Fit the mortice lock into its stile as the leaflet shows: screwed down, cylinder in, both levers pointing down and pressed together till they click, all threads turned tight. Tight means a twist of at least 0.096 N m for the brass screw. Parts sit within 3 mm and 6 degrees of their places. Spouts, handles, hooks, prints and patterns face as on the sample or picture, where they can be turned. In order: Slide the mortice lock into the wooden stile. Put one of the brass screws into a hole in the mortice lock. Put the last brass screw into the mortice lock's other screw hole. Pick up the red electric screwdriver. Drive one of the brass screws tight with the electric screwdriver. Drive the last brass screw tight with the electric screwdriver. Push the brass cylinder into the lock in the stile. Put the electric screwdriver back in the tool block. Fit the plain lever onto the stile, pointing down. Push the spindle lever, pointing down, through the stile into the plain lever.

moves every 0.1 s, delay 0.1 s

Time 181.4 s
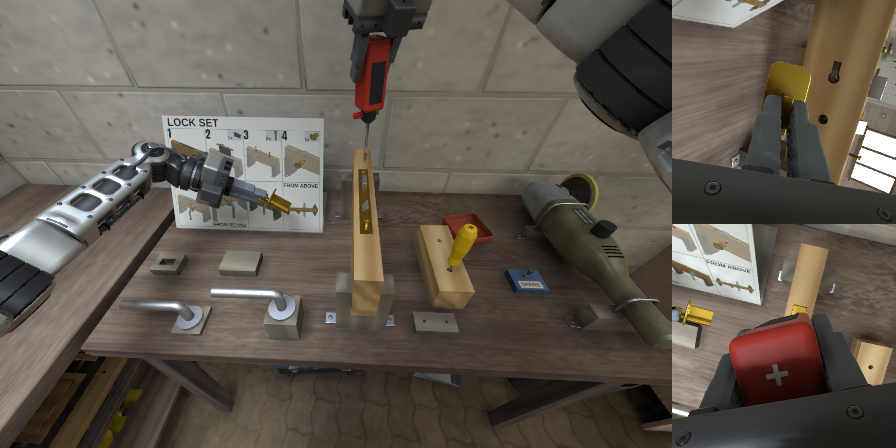C544 R515530372486593535592500538042e564510302 L461590366587549511549413492007e405563288 E502544

R499498450500500500500
R498499446
R497499445e527501493
R497499445e524493491
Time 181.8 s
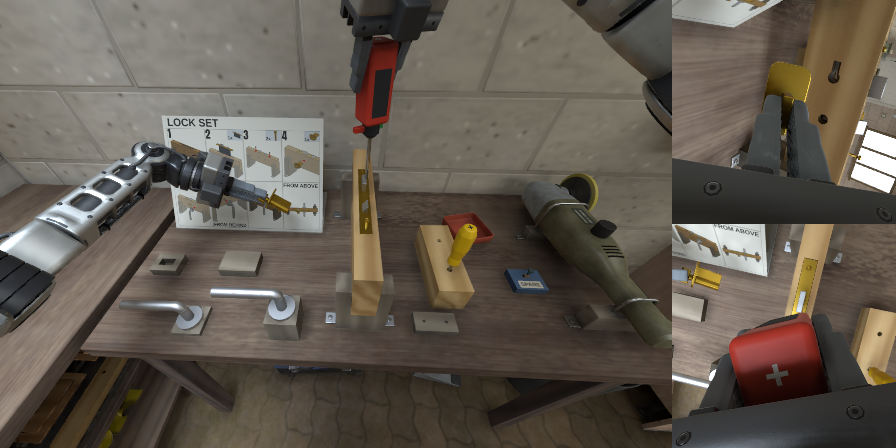C544 R514529353486592536592499538042e575513301 L461590366587549511549413492007e405563288 E502544

R498502453e519493492
R499506466
R499509480
R499509490
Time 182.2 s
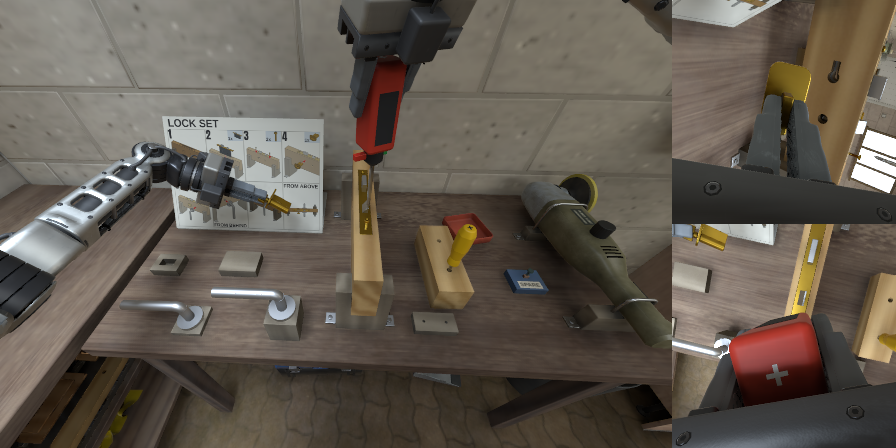C544 R514532335486593535592499538042e584512298 L461591366587549511550414492007e405563288 E502544

R500505497
R500501499
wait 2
R500500500
R500502500
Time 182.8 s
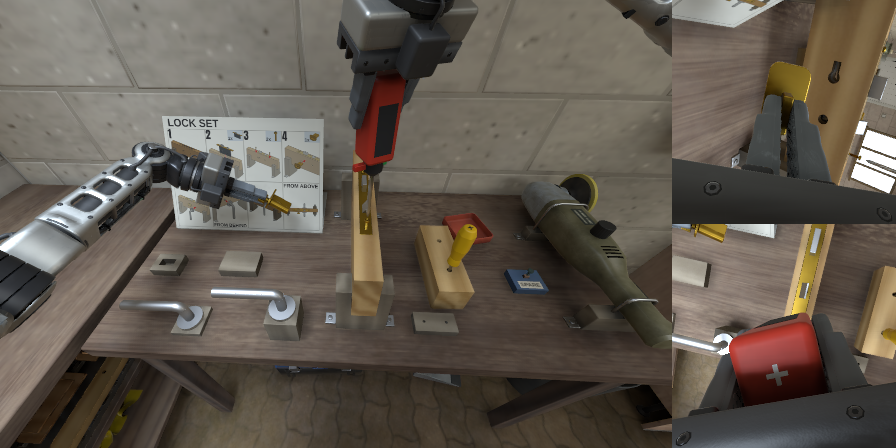C544 R514533334486593535592500538042e585513298 L461591366587549511550414492007e405563288 E502544

R500503499
R500504499
R500504499
R500503500
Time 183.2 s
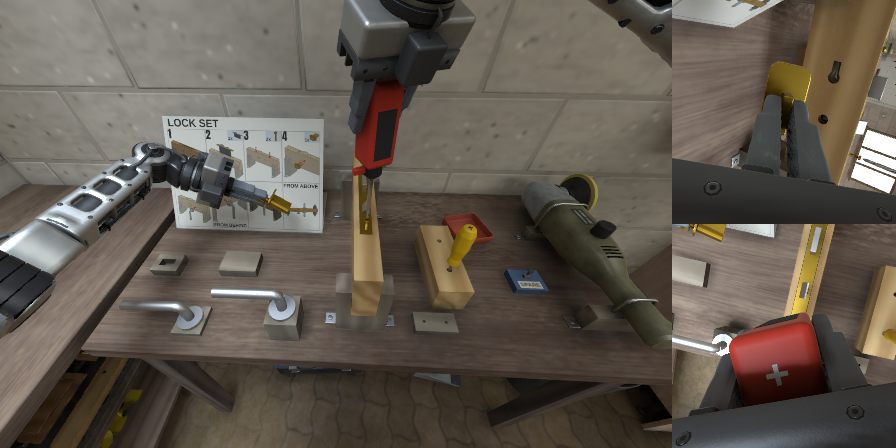C544 R513535334486593535592500538042e585514298 L461591366587549511550414492007e405563288 E502544

R500502500
R500501499
hold
R500501500
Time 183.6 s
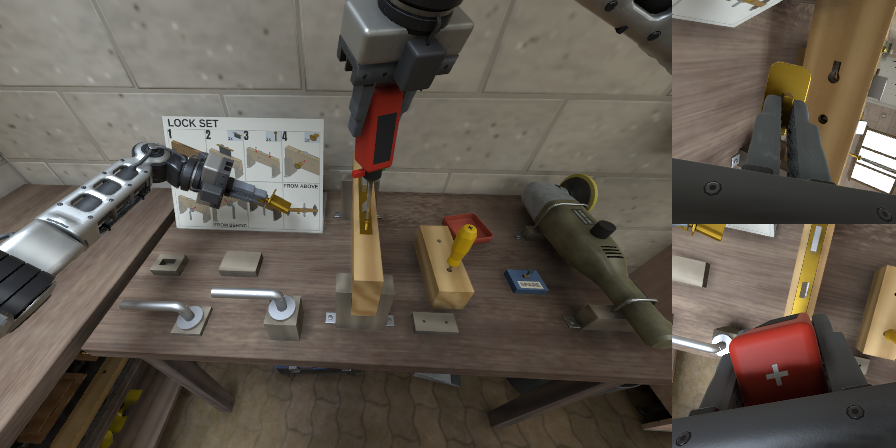C544 R513536334486593535592500538042e585514298 L461591366587549511550414492007e405563288 E502544

hold
hold
R500503500
R500504500
R500506501
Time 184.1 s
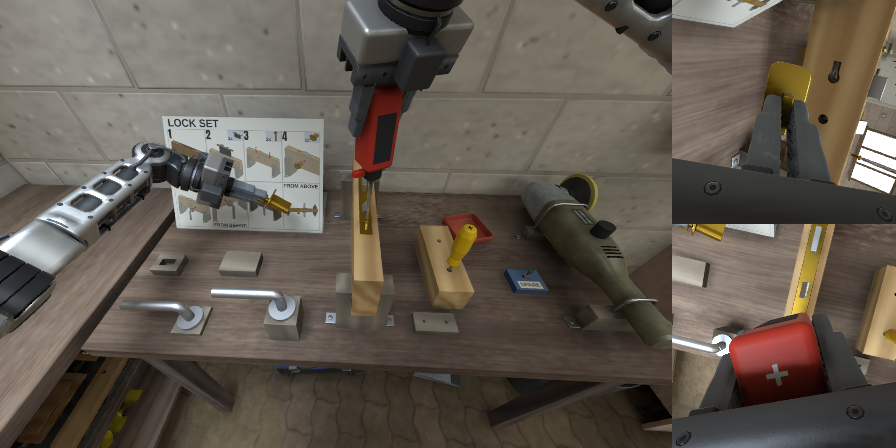C544 R513536334486593535592500538042e585514298 L461591366587549511550414492007e405563288 E502544

R500507501
R500508502
hold
hold
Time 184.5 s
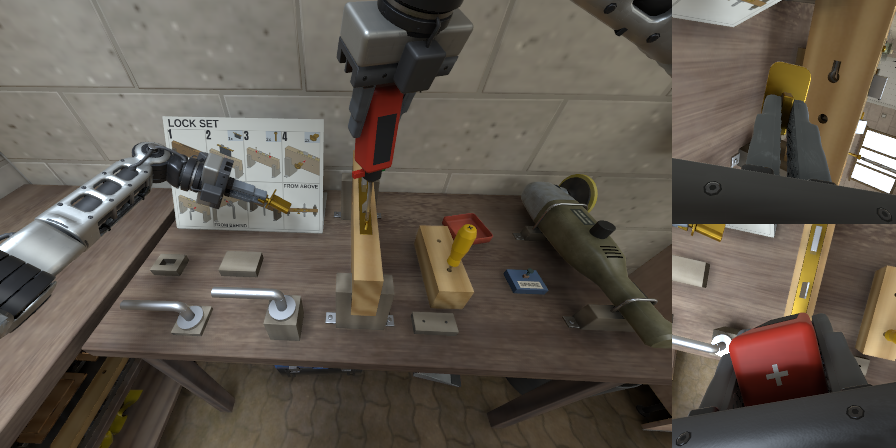C544 R514536334486593535592500538042e585514298 L461591366587549511550414492007e405563288 E502544

R500508501
hold
hold
R500507502
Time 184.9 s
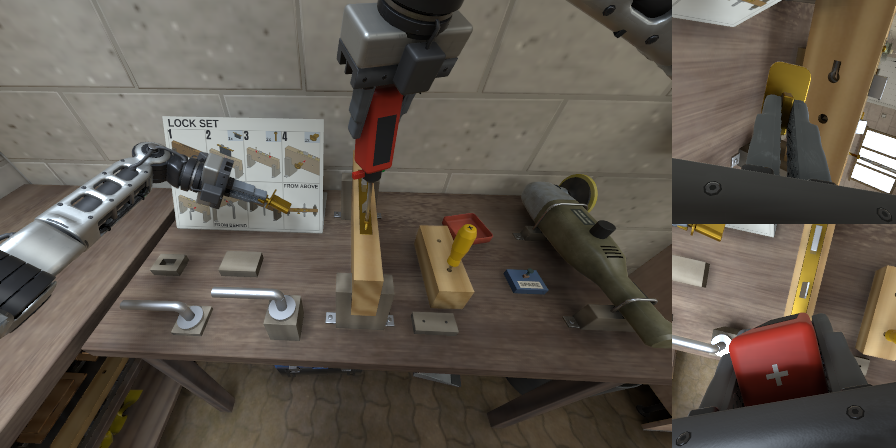C544 R513536334486593535592499538042e585514298 L461591366587549511550414492007e405563288 E502544

R500507502
hold
R500507501
hold
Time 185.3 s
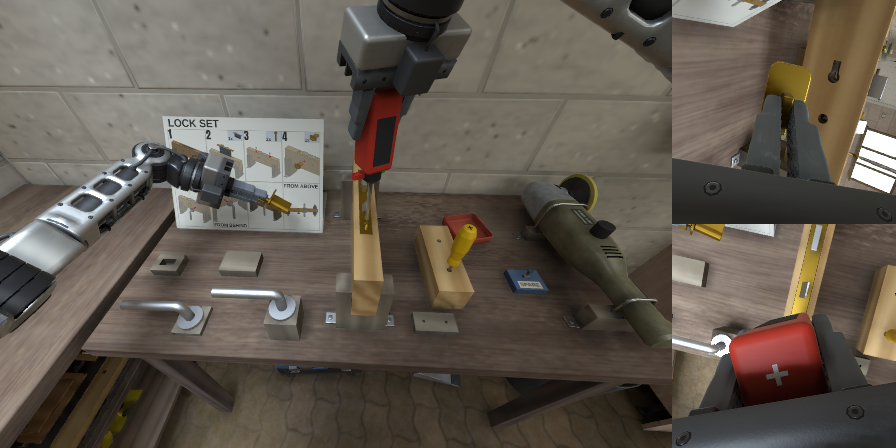C544 R513537334486593535592500538042e585515298 L461591366587549511550414492007e405563288 E502544

hold
hold
R500506501
R500506501
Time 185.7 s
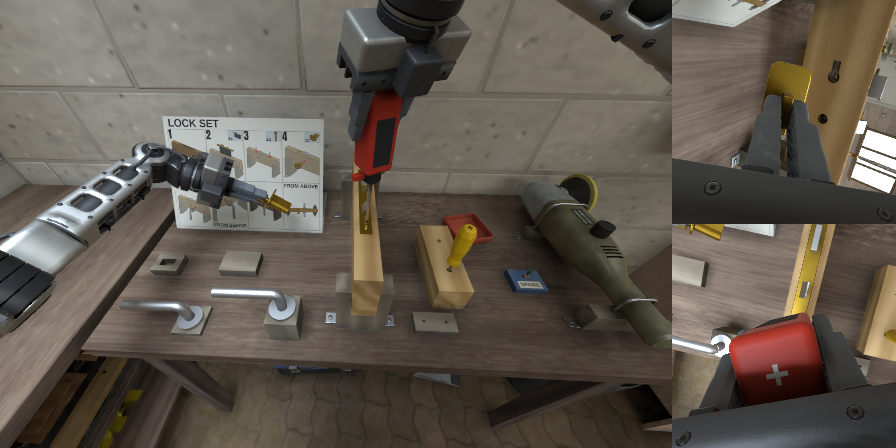C544 R513537334486593535592500538042e585515298 L461591366587549511550414492007e405563288 E502544

hold
R500506501
hold
hold
